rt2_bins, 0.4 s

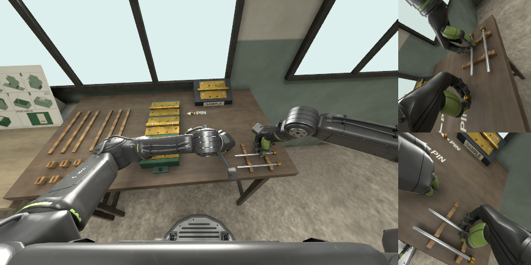R 380 -248 853, -31 -2 -95, 95 8 -31, 4, tips 15 38 124, 24 56 125, 6 56 125, -9 40 58, -21 40 53. L 391 -87 845, 22 15 -97, -57 82 0, 9, tips 16 -37 123, 24 -62 125, 6 -61 124, -10 -43 56, -22 -42 51. Base. Head 0 50. Camera 99 -2 1318, 64 0 -77, 0 -100 0

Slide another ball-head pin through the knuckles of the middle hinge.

0 158 162 153 129 123 128 255 128 128 128 128 128 128 128 128 128 127 129 128 128 128 128 133 145 182 112 137 138 255 128 130 129 128 127 128 128 127 128 128 128 128 128 128 128 128 128 128 128 128
